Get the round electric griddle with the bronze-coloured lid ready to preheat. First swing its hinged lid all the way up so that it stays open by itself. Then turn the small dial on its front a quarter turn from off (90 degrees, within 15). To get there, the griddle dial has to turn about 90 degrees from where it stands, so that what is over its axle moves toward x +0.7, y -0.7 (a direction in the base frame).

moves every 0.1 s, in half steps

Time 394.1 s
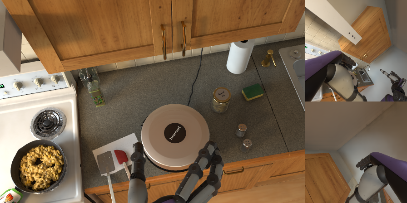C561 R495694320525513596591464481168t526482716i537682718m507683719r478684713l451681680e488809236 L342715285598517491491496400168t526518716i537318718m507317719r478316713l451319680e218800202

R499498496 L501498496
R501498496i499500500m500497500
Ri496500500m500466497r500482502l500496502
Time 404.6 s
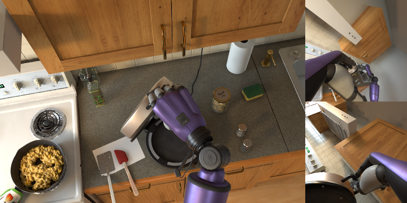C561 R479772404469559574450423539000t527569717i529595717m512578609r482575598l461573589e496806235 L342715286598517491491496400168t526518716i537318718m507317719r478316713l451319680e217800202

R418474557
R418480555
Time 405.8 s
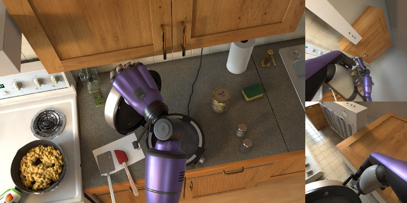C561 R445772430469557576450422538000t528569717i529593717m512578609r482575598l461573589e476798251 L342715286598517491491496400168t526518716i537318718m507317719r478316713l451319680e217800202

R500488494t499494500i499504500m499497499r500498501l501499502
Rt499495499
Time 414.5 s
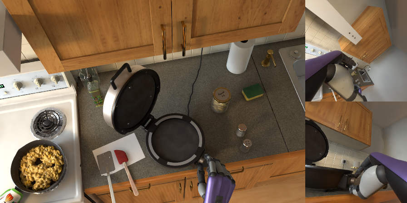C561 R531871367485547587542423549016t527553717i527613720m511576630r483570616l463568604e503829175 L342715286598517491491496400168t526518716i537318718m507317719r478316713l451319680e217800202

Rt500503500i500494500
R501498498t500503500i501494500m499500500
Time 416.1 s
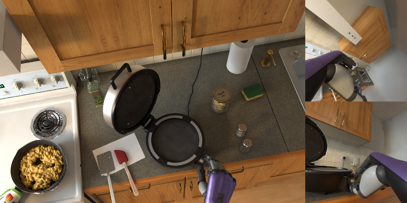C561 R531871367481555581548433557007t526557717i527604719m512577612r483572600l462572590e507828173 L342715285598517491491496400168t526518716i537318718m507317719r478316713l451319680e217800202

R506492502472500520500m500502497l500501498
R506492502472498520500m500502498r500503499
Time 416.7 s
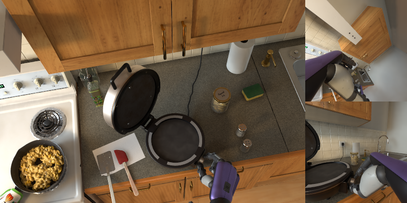C561 R532871368465571561561468573008t526557717i527604719m512579610r483575598l461573589e531813175 L342715285598517491491496400168t526518716i537318718m507317719r478316713l451319680e217800202

R506494502470498521500
R505494504470496519500
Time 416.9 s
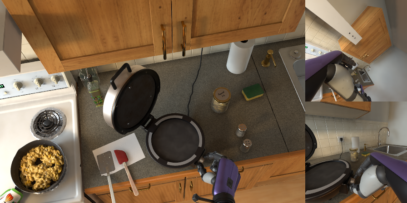C561 R532871368458573553563482575008t525557717i527604719m512579610r483575598l461573589e540804179 L342715285598517491492496400168t526518716i537318718m507317719r478316713l451319680e217800202

R505496504468496519500
R508496503468498519500
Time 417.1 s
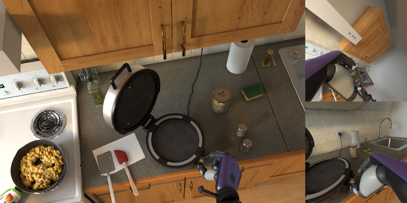C561 R532871368451575545564496577008t526557717i527604719m512579610r483575598l461573589e548793186 L342715285598517491492496400168t526518716i537318718m507317719r478316713l451319680e217800202

R508496503468498519500
R508498503468498519500
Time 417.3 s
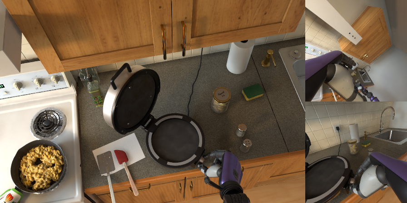C561 R532871369444575536563510577008t526557717i527604719m512579610r483575598l461573589e553784192 L342715285598517491492496400168t526518716i537318718m507317719r478316713l451319680e217800202

R508498503468498519500
R508498503469500517500
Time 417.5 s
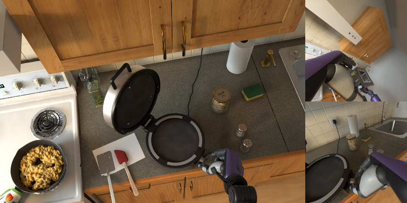C561 R532871369438574526561525575008t527557717i527604719m512579610r483575598l461573589e553781199 L342715285598517491492496400168t526518716i537318718m507317719r478316713l451319680e217800202

R506498502471500518500
R506498502471500518500
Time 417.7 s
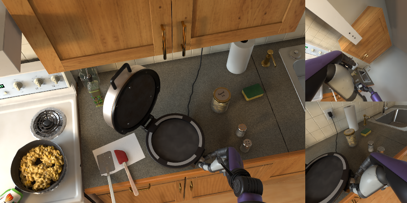C561 R533871369431570518558538572008t527558717i527604719m512579610r483575598l461573589e550780206 L342715286598517491492496400168t526518716i537318718m507317719r478316713l451319680e217800202

R506500502471500518500
R508498503471500516500
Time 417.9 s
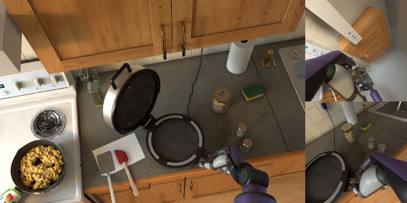C561 R533871369427567512555548569008t527558717i527604719m512579610r483575598l461573589e546780215 L342715286598517491492496400168t526518716i537318718m507317719r478316713l451319680e217800202

R506498502475500513500e419490620
R503498499480500510500
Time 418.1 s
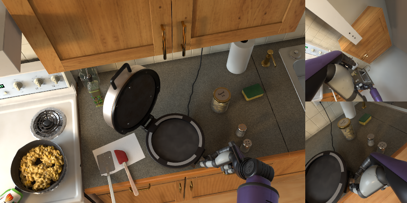C561 R533871369421561504550560562008t527558717i527604719m512579610r483575598l461573589e540779224 L342715286598517491492496400168t526518716i537318718m507317719r478316713l451319680e217800202

R497498497485500506500
R495496496
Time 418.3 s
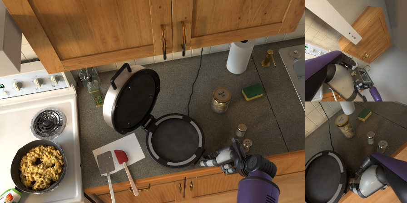C561 R533871369419558501547565559008t527558717i527604719m512579610r483575598l461573589e536777231 L342715286598517491492496400168t526518716i537318718m507317719r478316713l451319680e217800203

hold
hold
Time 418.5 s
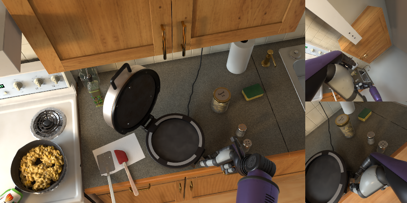C561 R533871369420560501548564559007t527559717i527605719m512579610r483575598l461573589e536777232 L342715285598517491491496400168t526518716i537318718m507317719r478316713l451319680e217800203

R496496494
R497496495t500507498i501492498
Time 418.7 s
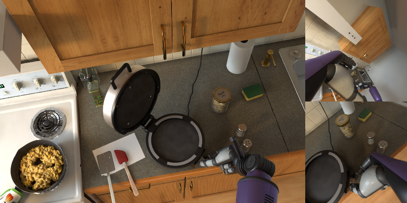C561 R533871369420560501549564559007t527558717i527605719m512579610r483575598l461573589e536777231 L342715285598517491491496400168t526518716i537318718m507317719r478316713l451319680e217800203

R500496494t500501500i500501500
R503496492t500499500i500502500
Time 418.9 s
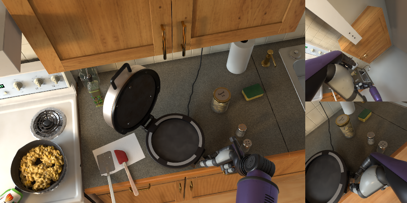C561 R533871369420560501549564560009t527558717i527606720m512579610r483575598l461573589e536777231 L342715285598517491491496400168t526518716i537318718m507317719r478316713l451319680e217800202

R503498491t500497500i500502500
R513494486t500496500i499503500
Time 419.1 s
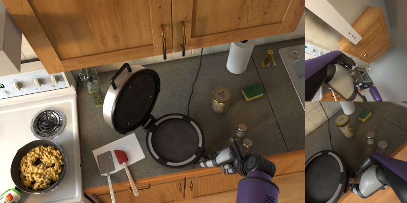C561 R534871368420560501549564560011t527556717i527607720m512579610r483575598l461573589e537777230 L342715285598517491491496400168t526518716i537318718m507317719r478316713l451319680e217800202

R530486481503502499500t500492500i499508500m500499503r500499503l500499503
R546474471508502496500t500484501i499516500m499497511r500497507l502495505
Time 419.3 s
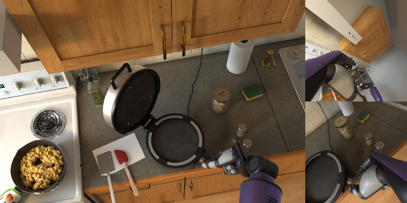C561 R537869366421561502550562560018t527551717i527613720m512578612r483574600l461572591e539777228 L342715286598517491491496400168t526518716i537318718m507317719r478316713l451319680e217800202

R553466461511500493500t500485501i500516500m499498508r500498506l501498507
R555460457516500491500t500490500i500510500m499499512r500498511l501499505
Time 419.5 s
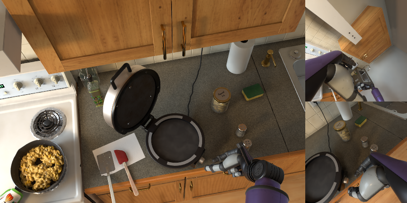C561 R543865363424565505553557563034t527540718i527624720m511577619r483572605l462570595e544777221 L342715285598517490491496400168t526518716i537318718m507317719r478316713l451319680e217801202

R552458458518500489500m500500509l501499509e545480448
R546460458518500489500m500500509r500499508e551460450
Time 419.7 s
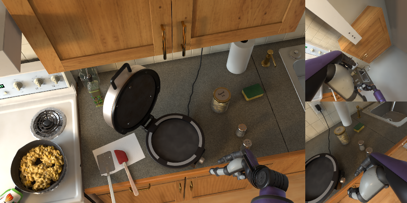C561 R546862360427568509555551566036t527539718i527626720m511576625r483571611l462569598e552774210 L342715285598517490491496400168t526518716i537318718m507317719r478316713l451319680e217801203

R544460458520500492500t500499500l501498505e551446456
R542460457520500492500r500499502l500500502e544444462
